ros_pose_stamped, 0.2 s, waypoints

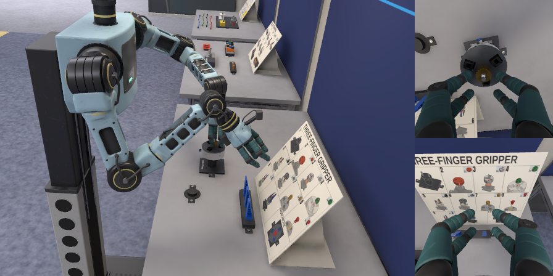R 519 -151 261, 69 0 -73, 0 -100 0, 28, tips 19 -22 131, 19 22 131, -19 22 131, -19 -22 131. L 410 156 127, 12 -2 -99, 20 98 0, 36, tips 19 25 131, 19 -26 132, -19 -26 131, -19 26 131. Base. Camera 341 -1059 837, 2 87 -50, 100 1 6
right_pose: {position: {x: 0.5190, y: -0.1513, z: 0.2607}, orientation: {x: -0.929, y: 0.001, z: -0.370, w: 0.002}}
right_gripper: {position: 0.0280}
right_thumb: {thumb_x: 0.0186, thumb_y: -0.0224, thumb_z: 0.1313}
right_index: {index_x: 0.0186, index_y: 0.0218, index_z: 0.1312}
right_middle: {middle_x: -0.0186, middle_y: 0.0218, middle_z: 0.1313}
right_ring: {ring_x: -0.0186, ring_y: -0.0218, ring_z: 0.1311}
left_pose: {position: {x: 0.4102, y: 0.1561, z: 0.1274}, orientation: {x: 0.098, y: 0.993, z: -0.005, w: 0.063}}
left_gripper: {position: 0.0355}
left_thumb: {thumb_x: 0.0189, thumb_y: 0.0254, thumb_z: 0.1308}
left_index: {index_x: 0.0186, index_y: -0.0263, index_z: 0.1316}
left_middle: {middle_x: -0.0186, middle_y: -0.0255, middle_z: 0.1309}
left_ring: {ring_x: -0.0186, ring_y: 0.0256, ring_z: 0.1306}
base: {forward: 0.0000, left: 0.0000, turn_left: 0.000}

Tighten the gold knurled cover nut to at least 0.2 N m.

right_pose: {position: {x: 0.5194, y: -0.1509, z: 0.2610}, orientation: {x: -0.930, y: -0.001, z: -0.368, w: 0.004}}
right_gripper: {position: 0.0270}
right_index: {index_x: 0.0186, index_y: 0.0225, index_z: 0.1305}
right_middle: {middle_x: -0.0186, middle_y: 0.0225, middle_z: 0.1306}
right_ring: {ring_x: -0.0186, ring_y: -0.0217, ring_z: 0.1312}
left_pose: {position: {x: 0.4080, y: 0.1661, z: 0.1274}, orientation: {x: -0.226, y: 0.972, z: 0.015, w: 0.060}}
left_thumb: {thumb_x: 0.0189, thumb_y: 0.0255, thumb_z: 0.1307}
left_index: {index_x: 0.0186, index_y: -0.0259, index_z: 0.1315}
left_middle: {middle_x: -0.0186, middle_y: -0.0259, middle_z: 0.1308}
left_ring: {ring_x: -0.0186, ring_y: 0.0247, ring_z: 0.1305}
base: {forward: 0.0001, left: -0.0004, turn_left: 0.000}
